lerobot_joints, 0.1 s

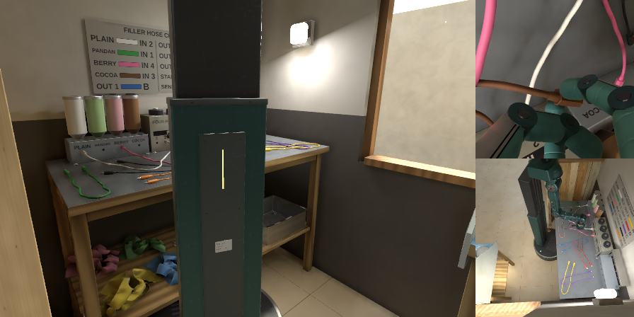R joints 1 0 102 -6 -103 -79, 392 60 92, 13 54 -83, 20 81 55, 22, tips 0 29 107, 13 7 150, -12 7 150. Torso joints 792. Base. Camera -789 169 298, 92 -31 -25, -32 -95 1
{"j1.pos": 1.4, "j2.pos": -0.5, "j3.pos": 102.1, "j4.pos": -6.4, "j5.pos": -102.8, "j6.pos": -79.1, "grip.pos": 15, "thumb_x.pos": 0.0, "thumb_y.pos": 29.2, "thumb_z.pos": 107.0, "index_x.pos": 12.5, "index_y.pos": 7.2, "index_z.pos": 150.4, "middle_x.pos": -12.4, "middle_y.pos": 7.2, "middle_z.pos": 150.0, "t1.pos": 792.2, "forward.pos": 0.0, "left.pos": 0.0, "turn_left.pos": 0.0}

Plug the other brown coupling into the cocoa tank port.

{"j1.pos": -8.5, "j2.pos": -1.0, "j3.pos": 103.3, "j4.pos": -4.6, "j5.pos": -104.7, "j6.pos": -65.1, "grip.pos": 5, "thumb_x.pos": 0.0, "thumb_y.pos": 29.3, "thumb_z.pos": 106.9, "index_x.pos": -9.5, "index_y.pos": -5.5, "index_z.pos": 135.3, "middle_x.pos": 9.2, "middle_y.pos": -5.6, "middle_z.pos": 134.9, "t1.pos": 792.3, "forward.pos": 0.0, "left.pos": 0.0, "turn_left.pos": 0.0}
